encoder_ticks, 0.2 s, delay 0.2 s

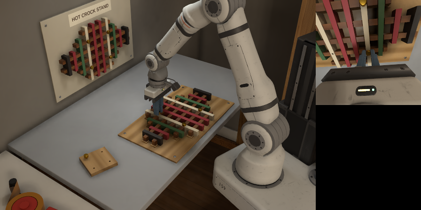R joints 78 22 119 0 39 -8, 154 -438 853, 0 0 -100, 94 33 0, 14. Torso joints 416. Base. Camera 803 534 1671, -46 -69 -56, -83 56 -2
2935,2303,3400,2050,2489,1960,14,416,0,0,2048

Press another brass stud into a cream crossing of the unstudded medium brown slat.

2935,2320,3404,2050,2469,1960,0,416,0,0,2048
